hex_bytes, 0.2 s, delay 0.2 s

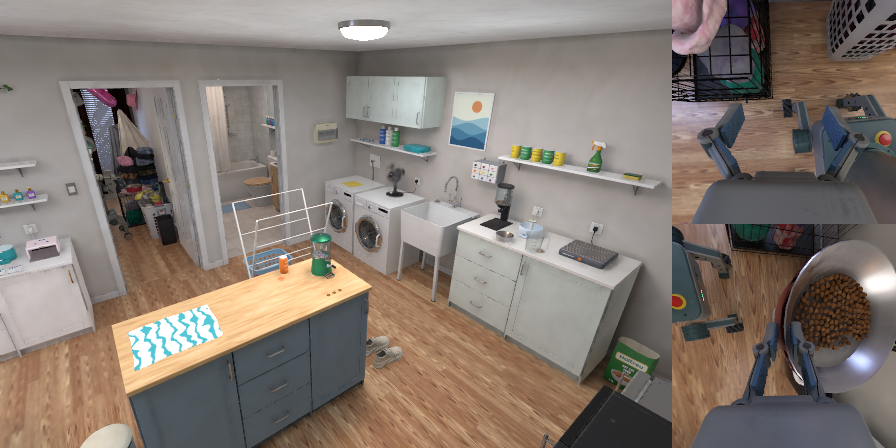R -2867 1440 4590, 2 85 52, 77 -34 53, 16. L -3202 1593 4796, 49 81 32, 53 1 -85, 96. Base. Camera 2173, 0 39 92, 100 0 0

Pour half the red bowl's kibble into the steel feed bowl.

800800800800800800FFF80080080080080080000088C5006DD
